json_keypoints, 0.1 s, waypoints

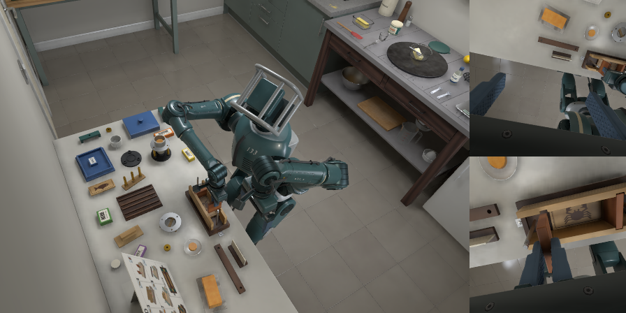R 287 79 166, 0 0 -100, 2 -100 0, 11. L 326 373 550, 0 0 -100, 0 -100 0, 110. Base. Camera 715 775 1449, -38 -53 -76, -86 49 9
{"right": {"points": [286.5, 78.7, 286.1, 286.5, 94.2, 166.1, 287.0, 63.3, 166.1]}, "left": {"points": [326.3, 373.1, 669.7, 326.5, 308.0, 549.8, 326.3, 438.0, 549.7]}, "base": [0.0, 0.0, 0.000]}

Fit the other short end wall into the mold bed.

{"right": {"points": [286.8, 78.5, 259.4, 286.5, 88.6, 139.4, 286.8, 68.6, 139.4]}, "left": {"points": [326.3, 372.7, 670.4, 326.4, 307.7, 550.4, 326.3, 437.7, 550.4]}, "base": [-0.1, -0.4, 0.000]}
